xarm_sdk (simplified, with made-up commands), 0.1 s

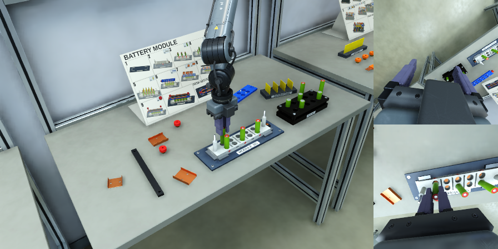R 384 -513 90, 1 1 -100, -78 62 0, 17. L 318 -39 348, 0 0 -100, 0 -100 0, 94. Base. Camera 1215 -317 747, -75 -30 -59, -31 95 -8
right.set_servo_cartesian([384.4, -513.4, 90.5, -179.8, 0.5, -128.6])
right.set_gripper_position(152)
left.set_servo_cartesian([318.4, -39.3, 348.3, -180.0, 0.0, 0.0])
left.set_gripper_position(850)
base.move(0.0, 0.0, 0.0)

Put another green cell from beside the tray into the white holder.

right.set_servo_cartesian([384.4, -514.4, 86.5, -180.3, 0.3, -128.6])
right.set_gripper_position(0)
